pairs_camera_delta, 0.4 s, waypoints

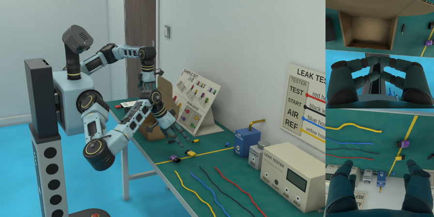R 59 121 1528, 49 74 46, -44 -24 86, 112, tips 19 -66 131, 19 66 131, -19 66 131, -19 -66 131. L -78 -64 1840, -1 93 36, 47 32 -82, 0, tips 19 5 109, 19 -9 109, -19 -9 109, -19 9 109. Base. Camera 831, 1 -93 -36

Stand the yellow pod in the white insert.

R: position x=+0 y=+0 z=+0 thumb thumb_x=+0 thumb_y=+0 thumb_z=+0 index index_x=+0 index_y=+0 index_z=+0 middle middle_x=+0 middle_y=+0 middle_z=+0 ring ring_x=+0 ring_y=+0 ring_z=+0 | L: position x=+0 y=+0 z=-1 rotation rx=+0.0 ry=+0.0 rz=-0.1 thumb thumb_x=+0 thumb_y=-1 thumb_z=-1 index index_x=+0 index_y=+4 index_z=-2 middle middle_x=+0 middle_y=+4 middle_z=-2 ring ring_x=+0 ring_y=-4 ring_z=-2 | base forward=+19 left=-116 turn_left=-1.3
